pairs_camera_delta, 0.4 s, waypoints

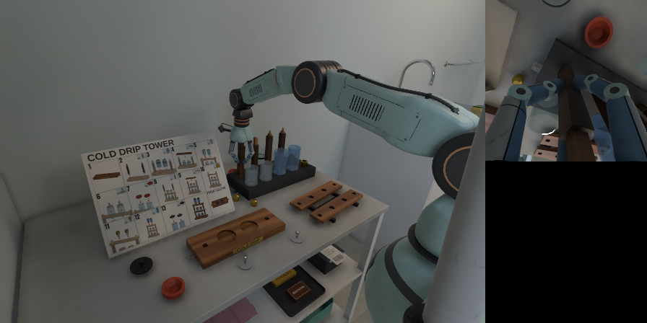R -9 -10 1074, -3 88 48, 83 -25 51, 18, tips 0 -13 146, 17 9 146, -16 8 146. Base. Camera 568, 3 -91 -42

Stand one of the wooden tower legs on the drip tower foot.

position x=-5 y=-37 z=-46 grip=-15 thumb thumb_x=+0 thumb_y=+8 thumb_z=-4 index index_x=-13 index_y=-6 index_z=-7 middle middle_x=+13 middle_y=-5 middle_z=-7
